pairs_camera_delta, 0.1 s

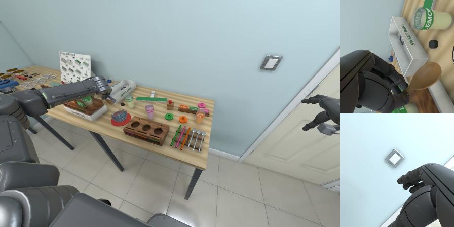R 463 3 386, 17 28 94, 28 -93 23, 81, tips 13 -10 103, 18 89 104, 3 90 105, -11 90 102, -24 88 86. L -402 -97 690, -63 49 60, -15 68 -72, 3, tips 13 -29 105, 20 -45 105, 6 -45 105, -8 -36 47, -18 -35 43. Base. Head 19 43. Camera 601, 0 -73 -68

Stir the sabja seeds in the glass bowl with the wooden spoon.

R: position x=+0 y=+0 z=+0 rotation rx=+0.1 ry=+0.0 rz=+0.0 index index_x=+0 index_y=+0 index_z=+0 middle middle_x=+0 middle_y=+0 middle_z=+0 ring ring_x=+0 ring_y=+0 ring_z=+0 | L: position x=+1 y=+8 z=+7 rotation rx=+0.0 ry=-2.2 rz=-2.0 grip=-3 thumb thumb_x=+2 thumb_y=-17 thumb_z=-6 index index_x=-2 index_y=+8 index_z=-3 middle middle_x=-1 middle_y=+8 middle_z=-4 ring ring_x=+0 ring_y=+0 ring_z=+0 little little_x=+0 little_y=+0 little_z=+0 | base forward=+0 left=+0 turn_left=+0.0
